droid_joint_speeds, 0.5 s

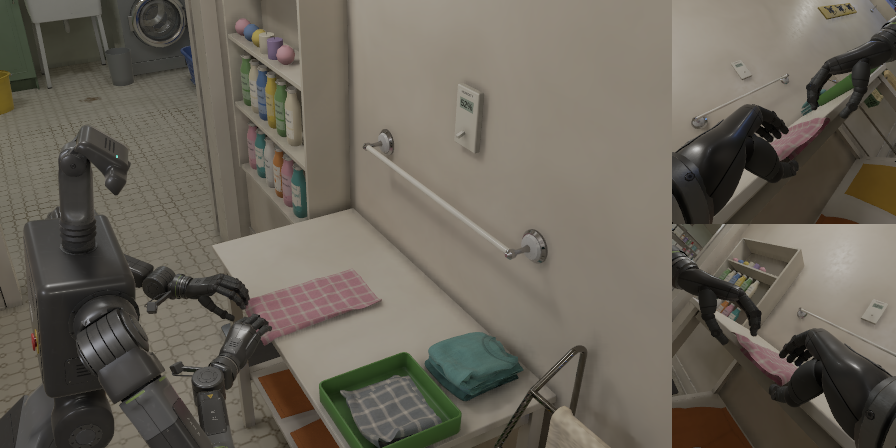R joints 31 40 -77 125 -59 -37 89, 379 30 759, 59 52 -62, 46 41 79, 46, tips 15 16 124, 21 77 126, 4 78 126, -12 78 121, -28 80 109. L joints -11 60 -24 125 44 14 -5, 382 157 757, 58 -53 -62, -45 42 -79, 46, tips 14 -17 124, 21 -78 126, 4 -78 125, -13 -78 122, -28 -80 109. Torso joints 185. Base. Camera 1 -1249 1841, 37 78 -50, 90 -44 -2

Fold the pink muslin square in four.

[0.11, -0.11, 0.02, -0.23, 0.00, 0.09, 0.11, 0.42, 0.000, -0.007, 0.000, 0.000, 0.008, 0.000, 0.000, 0.006, 0.000, 0.000, 0.006, 0.000, 0.000, 0.007, 0.000, 0.00, 0.00, 0.00, 0.00, 0.00, 0.00, 0.00, 0.52, 0.000, 0.000, 0.000, 0.000, 0.000, 0.000, 0.000, 0.000, 0.000, 0.000, 0.000, 0.000, 0.000, 0.000, 0.000, 0.000, 0.000, 0.000, 0.000]
